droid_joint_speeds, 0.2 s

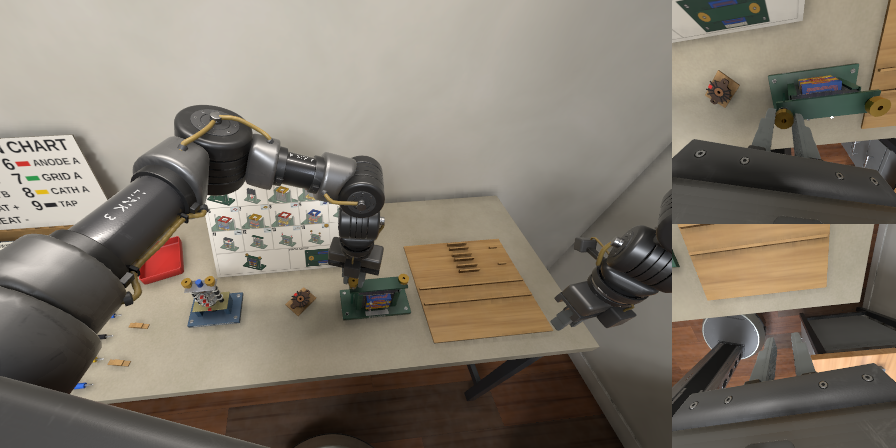R joints 99 53 -116 114 -71 -2 -55, 450 -370 192, 0 0 -100, 41 -91 0, 22. L joints 86 5 -109 87 -71 -2 169, 497 49 127, -1 0 -100, -6 -100 0, 24. Torso joints 844. Base. Camera 126 15 738, 65 14 -74, 20 -98 0

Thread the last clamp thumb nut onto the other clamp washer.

[0.00, 0.00, 0.00, 0.01, 0.00, 0.00, 0.01, 0.80, 0.00, 0.01, 0.00, 0.04, -0.01, -0.02, 0.03, 0.91, 0.000, 0.000, 0.000, 0.00]
